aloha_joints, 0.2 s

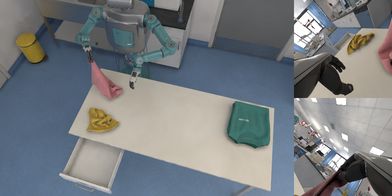R joints 38 33 -24 127 28 -43 22, 542 -104 1192, 70 44 -57, 48 31 82, 0, tips 16 40 125, 22 52 126, 4 49 126. L joints 83 52 -80 106 53 -69 55, 551 237 1023, 0 0 -100, -100 5 0, 50, tips 15 -14 124, 21 -79 126, 4 -79 125. Torso joints 349. Base. Camera 1597 725 2678, -49 -18 -85, -30 95 -3
[1.457, 0.914, -1.399, 1.853, 0.934, -1.211, 0.963, 0.52, 0.015, -0.014, 0.124, 0.021, -0.079, 0.126, 0.004, -0.079, 0.125, 0.660, 0.575, -0.420, 2.209, 0.483, -0.757, 0.388, 0.00, 0.016, 0.040, 0.125, 0.022, 0.052, 0.126, 0.004, 0.049, 0.126, 0.349, 0.000, 0.000, 0.000]

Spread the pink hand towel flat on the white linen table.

[1.456, 0.915, -1.399, 1.853, 0.934, -1.210, 0.963, 0.52, 0.015, -0.014, 0.124, 0.021, -0.079, 0.126, 0.004, -0.079, 0.125, 0.730, 0.531, -0.414, 2.224, 0.451, -0.848, 0.418, 0.00, 0.019, 0.078, 0.105, 0.018, 0.027, 0.113, 0.006, 0.035, 0.118, 0.349, 0.000, 0.000, 0.000]
